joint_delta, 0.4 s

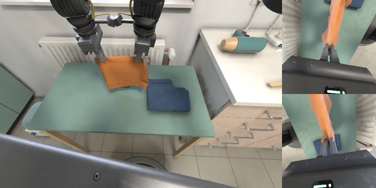R joints 121 -9 -105 80 -64 27 -96, 519 104 246, 11 18 -98, 97 17 14, 7. L joints 130 39 -115 118 -70 20 89, 493 249 245, 15 -9 -98, -97 -18 -13, 7. Torso joints 576. Base. Camera 122 15 562, 57 11 -81, 19 -98 0

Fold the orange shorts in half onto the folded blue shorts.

R506556506592510427524499 L502463509528520446563499 B500500500
